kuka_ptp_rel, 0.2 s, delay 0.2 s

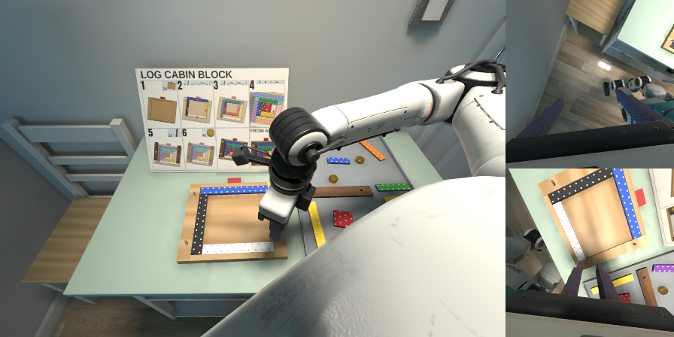R joints 76 63 -86 140 -101 89 50, 290 -222 79, 0 0 -100, 45 -89 0, 31. L joints 33 120 -10 124 126 -96 25, 259 402 307, 0 0 -100, 0 -100 0, 128. Torso joints 358. Base. Head -34 48. Camera 135 -45 526, 55 -38 -74, -56 -83 0

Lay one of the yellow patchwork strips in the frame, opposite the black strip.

R: PTP_REL {A1 -0.74, A2 4.27, A3 0.57, A4 0.71, A5 0.06, A6 -0.91, A7 4.00}
R: GRIP(34.3)
